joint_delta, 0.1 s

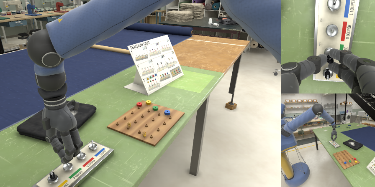R joints -49 139 31 99 -57 24 -31, 783 -438 936, 0 0 -100, -99 17 0, 1, tips 0 -13 177, 15 11 178, -15 11 178. Torso joints 617. Base. Camera 358 16 1422, 31 -85 -43, -94 -35 0

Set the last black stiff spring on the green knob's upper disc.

R493497507499497494499499t500502499i500500499m500498499 B500500500
